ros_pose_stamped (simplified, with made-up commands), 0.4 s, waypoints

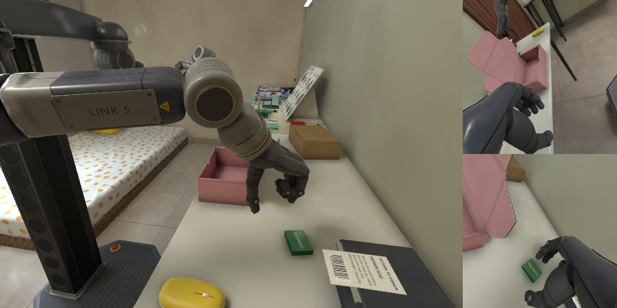R 653 -226 906, 2 4 -100, 80 60 4, 58, tips 15 10 124, 24 83 126, 6 83 125, -10 40 66, -21 39 60. L 397 252 936, 0 0 -100, -41 91 0, 40, tips 15 -19 124, 21 -75 125, 4 -74 125, -12 -75 121, -28 -77 109. Base. Camera 636 -590 1149, -15 91 -39, 99 17 1
right_pose: {position: {x: 0.6525, y: -0.2256, z: 0.9060}, orientation: {x: 0.448, y: 0.894, z: 0.024, w: 0.001}}
right_gripper: {position: 0.0581}
right_thumb: {thumb_x: 0.0149, thumb_y: 0.0102, thumb_z: 0.1244}
right_index: {index_x: 0.0236, index_y: 0.0832, index_z: 0.1258}
right_middle: {middle_x: 0.0061, middle_y: 0.0834, middle_z: 0.1251}
right_ring: {ring_x: -0.0097, ring_y: 0.0397, ring_z: 0.0662}
right_little: {little_x: -0.0214, little_y: 0.0389, little_z: 0.0597}
left_pose: {position: {x: 0.3972, y: 0.2519, z: 0.9361}, orientation: {x: 0.210, y: -0.978, z: 0.001, w: 0.001}}
left_gripper: {position: 0.0400}
left_thumb: {thumb_x: 0.0153, thumb_y: -0.0192, thumb_z: 0.1239}
left_index: {index_x: 0.0208, index_y: -0.0746, index_z: 0.1254}
left_middle: {middle_x: 0.0041, middle_y: -0.0739, middle_z: 0.1253}
left_ring: {ring_x: -0.0123, ring_y: -0.0750, ring_z: 0.1213}
left_little: {little_x: -0.0277, little_y: -0.0771, little_z: 0.1094}
base: {forward: 0.0000, left: 0.0000, turn_left: 0.000}

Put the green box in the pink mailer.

right_pose: {position: {x: 0.7104, y: -0.2176, z: 0.8703}, orientation: {x: 0.553, y: 0.833, z: 0.005, w: 0.008}}
right_gripper: {position: 0.0578}
right_thumb: {thumb_x: 0.0148, thumb_y: 0.0100, thumb_z: 0.1237}
right_index: {index_x: 0.0236, index_y: 0.0835, index_z: 0.1258}
right_middle: {middle_x: 0.0062, middle_y: 0.0831, middle_z: 0.1255}
right_ring: {ring_x: -0.0097, ring_y: 0.0396, ring_z: 0.0661}
right_little: {little_x: -0.0214, little_y: 0.0389, little_z: 0.0599}
left_pose: {position: {x: 0.3973, y: 0.2521, z: 0.9360}, orientation: {x: 0.210, y: -0.978, z: 0.001, w: 0.001}}
left_gripper: {position: 0.0401}
left_thumb: {thumb_x: 0.0155, thumb_y: -0.0198, thumb_z: 0.1239}
left_index: {index_x: 0.0207, index_y: -0.0752, index_z: 0.1253}
left_middle: {middle_x: 0.0040, middle_y: -0.0740, middle_z: 0.1252}
left_ring: {ring_x: -0.0123, ring_y: -0.0757, ring_z: 0.1212}
left_little: {little_x: -0.0278, little_y: -0.0771, little_z: 0.1093}
